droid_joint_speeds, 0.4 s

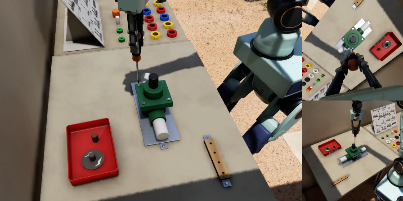R joints 27 20 21 94 -8 68 -144, 505 -88 268, 0 0 -100, 65 76 0, 28. Torso joints 346. Base. Camera 726 516 717, -27 -62 -74, -92 40 1

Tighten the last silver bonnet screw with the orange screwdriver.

[0.00, 0.00, 0.00, 0.02, 0.00, -0.02, 0.00, 1.00, 0.000, 0.000, 0.000, 0.000]
